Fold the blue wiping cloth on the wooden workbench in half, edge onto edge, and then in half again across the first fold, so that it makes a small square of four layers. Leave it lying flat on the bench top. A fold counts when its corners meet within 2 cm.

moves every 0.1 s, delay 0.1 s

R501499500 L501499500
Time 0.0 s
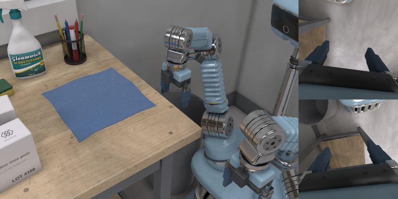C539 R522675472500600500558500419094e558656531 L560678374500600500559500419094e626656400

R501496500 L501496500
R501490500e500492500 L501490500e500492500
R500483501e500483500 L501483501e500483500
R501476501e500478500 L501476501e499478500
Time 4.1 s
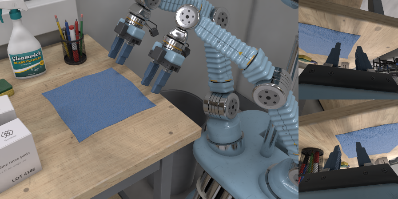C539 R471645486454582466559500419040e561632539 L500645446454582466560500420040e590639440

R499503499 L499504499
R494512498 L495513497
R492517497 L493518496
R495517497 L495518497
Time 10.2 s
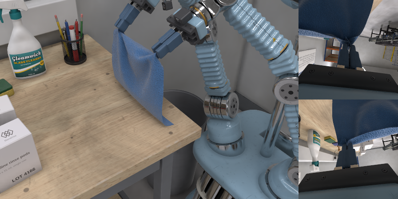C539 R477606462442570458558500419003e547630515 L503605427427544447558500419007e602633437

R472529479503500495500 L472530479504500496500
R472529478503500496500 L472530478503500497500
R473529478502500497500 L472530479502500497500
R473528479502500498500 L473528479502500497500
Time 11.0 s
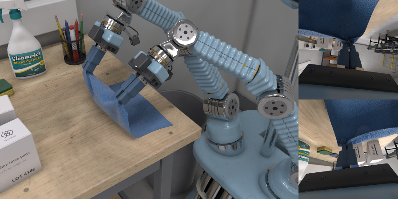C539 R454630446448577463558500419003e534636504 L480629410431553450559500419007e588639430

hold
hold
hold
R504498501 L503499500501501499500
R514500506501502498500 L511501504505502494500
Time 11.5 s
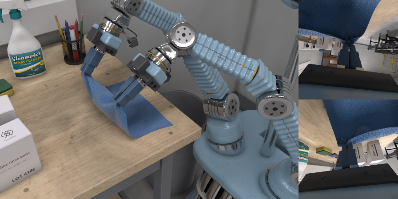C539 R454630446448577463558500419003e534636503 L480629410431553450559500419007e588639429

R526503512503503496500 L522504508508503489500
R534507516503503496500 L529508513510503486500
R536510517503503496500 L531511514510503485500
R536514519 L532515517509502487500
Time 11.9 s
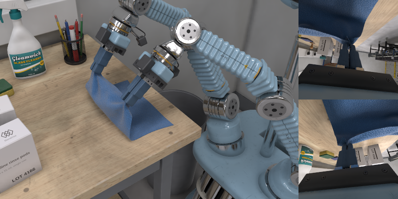C539 R462632450450580466556500417003e540633511 L487631413437566458556500417007e588639428

R535518519501501498500 L532519517507501489500
R532520519 L532521518505501491500
R527522516 L527524515504500493500
R521523514 L522524512
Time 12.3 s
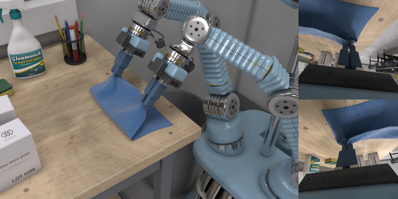C539 R475639457451581469554500416003e553630526 L499639420448579467554500416007e596634426

R516522512 L518523509
R510520508 L513520505
R506517504 L508517502
R504514501 L504513500
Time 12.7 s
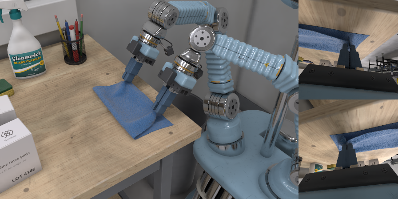C539 R482649462451582469554500416003e561631535 L506649424450581468554500416007e607630423

R503510501 L503511501
R505505503 L506505503
R508501505500499500500 L511501506501499499500
R512499507501498500500 L515501509501498499500
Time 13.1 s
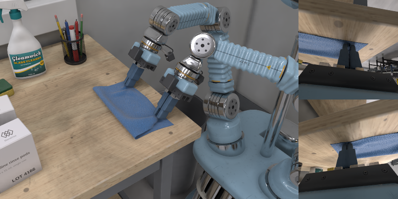C539 R483654463451582469554500416003e563631537 L507654425450581468554500416007e610629422

R514499509501497500500 L518501511500497499500
R515499509500497500500 L519501512500497499500
R514499509500497500506 L517501511500497499505
R509499505 L512501507
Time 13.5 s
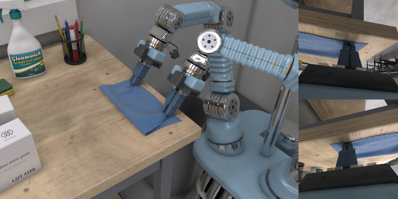C539 R488654466452581467557500418003e567632541 L513654429452581467557500418007e614628422

R504500503501499499509 L506501502500499500504
R500500502 L503501498
R498499503500500500508 L503501497500500499508
R497499504 L504501496
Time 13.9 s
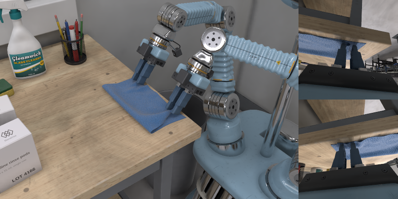C539 R490654468453582466559500419016e568633543 L516654430452581466559501419016e616628422

R497499504500500500508 L503501496500500499508
R498499504 L504501495
R498500504 L503501496
R498499504 L504501495
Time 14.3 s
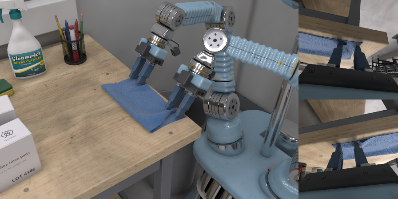C539 R489654470453582466559500419031e569633543 L518654429452581466558501419033e617628421

R498498504500500501497 L504499495499500500500
R498489503498501504500 L503490496496500504500
R500480501495501508514 L504481497494500507500
R503478496492500512500 L510475496
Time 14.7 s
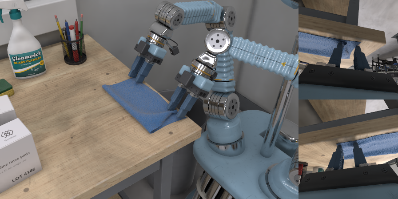C539 R488653471452581465558500419028e569633544 L518653428450579465558500419032e619627420

R505482491490500514533 L518475491
R506486483489500515500 L526480486501500499500
R507489477489500516526e513505511 L534485482502500498500
R508492474489500516500 L539489479502500497500
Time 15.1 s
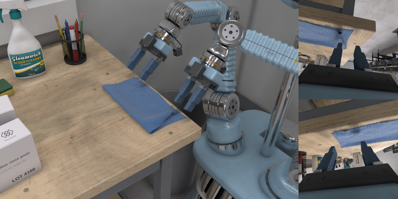C539 R489646468438565456558500418066e575635549 L525644424447576463558500419032e625627418

R508493473488500515506 L541490477502500496500
R507495475488500515500 L543491475502500496500
R507497478490499515500 L541493475503500496500
R506498486494499510500e521498491 L528496483
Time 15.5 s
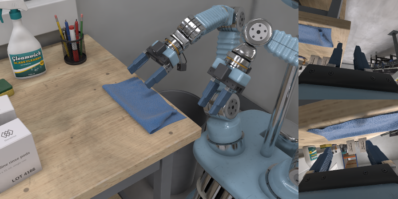C539 R491644457426543448558500418086e581636550 L541640415451580465558500418032e637627410

Re518497489
R500499500499500500500e515497489
R500499501499500500508e513498490
R502499495497500504500e519498485 L511497493500500499500
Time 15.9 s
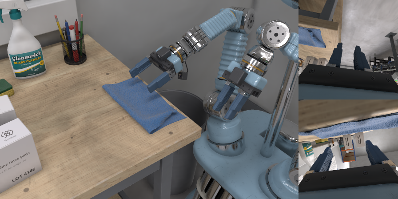C539 R492644453423533445558500419086e589635546 L548639411452581467558500419032e642628407

R505498487493500510500 L528495481501500498500
R508499481490500514500 L540494472502499497500
R509501478489500515500 L542495469502500497500
R505504482492500511500 L541495469502500497500
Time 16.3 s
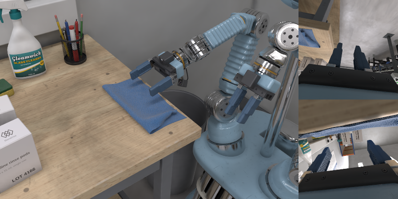C539 R494644449420519443558500419094e601634534 L557638404455583467558500419032e649630404

L541496468502500497500
R501500499499499502500 L540496468
L540497468501500498500
L532498474501499498500
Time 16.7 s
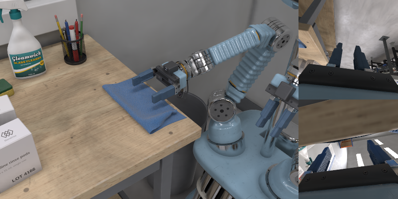C539 R495645444419507442558500419094e612635516 L573637391457585470558500418032e660635398

L516499487
L504498497
L500498501
hold
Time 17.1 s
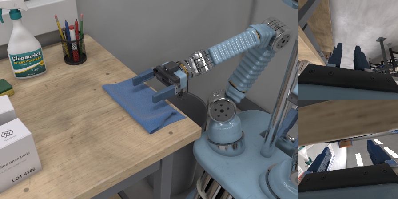C539 R495645444419507442558500419094e613635516 L582637384459586471558500419032e666638396

hold
hold
R499499501 L499498502
R498500502
L499499502
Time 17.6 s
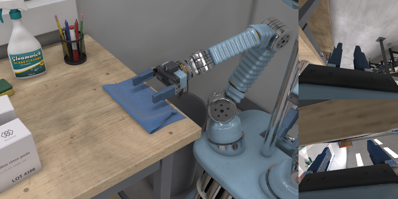C539 R495645444419507442558500419094e612635516 L582637384459586470559500419032e665638397

hold
hold
L500498501
R502498500500500500478
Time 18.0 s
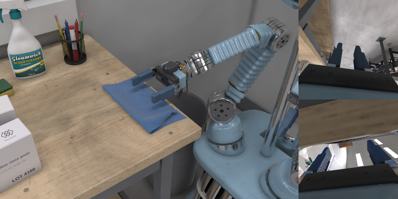C539 R495645444419507442558500419094e612635516 L581637384459586470559500419032e665638397

R511498493
R523498484500500500468
R530498479
R532498479500501500478
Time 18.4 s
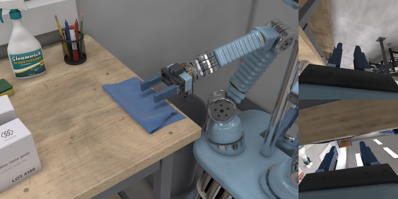C539 R501645440419507442558500419052e615636515 L581637384459586470559500419032e665638397

R531500481
R529501483
R519501489
hold
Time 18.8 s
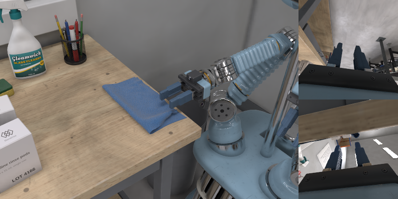C539 R513646432418507443558500418036e625642512 L581637384459586470559500419032e665638397

hold
R500500501500499500496
R504503499
R507508497e506504498
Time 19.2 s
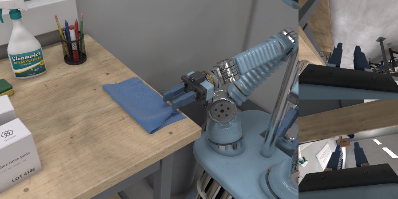C539 R514646431419507442558500419032e626643512 L581637384459586470559500419032e665638397

R506510497
R503510499500500500490
R501507501
R501503502500500500490
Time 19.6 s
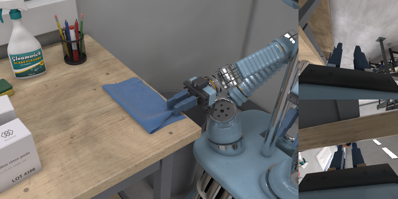C539 R516650430419507442558501419022e628644511 L581637384459586470559500419032e665638397

R500499501
R499499501499500500488
R499499501
hold
